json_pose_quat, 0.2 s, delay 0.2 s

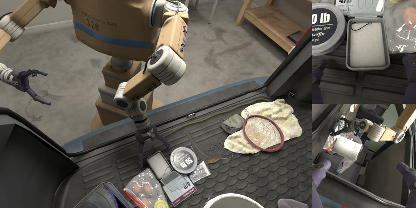R 432 -93 216, -4 100 0, -41 -1 91, 112, tips 0 -65 146, 0 64 147. L 450 384 22, 37 54 -75, 82 -57 0, 126, tips 0 74 146, 0 -72 147. Camera 726 440 800, -55 -16 -82, -36 93 6
{"right": {"position": [0.432, -0.093, 0.216], "rotation": [0.132, -0.162, 0.690, 0.693], "gripper": 0.112, "thumb": [0.000, -0.065, 0.146], "index": [0.000, 0.064, 0.147]}, "left": {"position": [0.450, 0.384, 0.022], "rotation": [0.164, -0.831, -0.431, -0.310], "gripper": 0.126, "thumb": [0.000, 0.074, 0.146], "index": [0.000, -0.072, 0.147]}}

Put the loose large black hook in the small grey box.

{"right": {"position": [0.432, -0.093, 0.217]}, "left": {"position": [0.432, 0.404, 0.075], "rotation": [0.162, -0.832, -0.435, -0.305], "gripper": 0.094, "thumb": [0.000, 0.057, 0.146], "index": [0.000, -0.051, 0.147]}}
